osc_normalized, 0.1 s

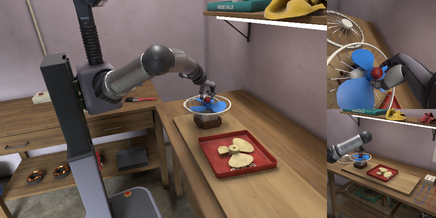R 503 -164 159, 1 1 -100, 99 13 1, 27, tips 13 12 104, 12 66 105, 5 36 62, -8 34 55. Camera -14 -981 588, 30 85 -44, 92 -38 -9

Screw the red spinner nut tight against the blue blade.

[0.000, 0.000, 0.000, 0.000, 0.000, 0.000, 0.33, 0.000, 0.000, 0.000, 0.000, 0.000, 0.000, 0.000, 0.000, 0.000, 0.000, 0.000, 0.000]
